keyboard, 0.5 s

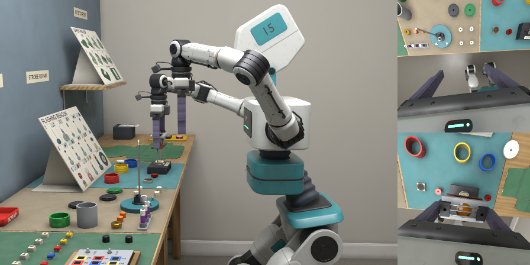R -165 357 1984, 0 100 0, 10 0 99, 107. L -58 233 1604, 0 100 0, -5 0 100, 128. Base. Camera 476, 0 15 99, 100 0 0

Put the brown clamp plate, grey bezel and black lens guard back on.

R> f6 x6
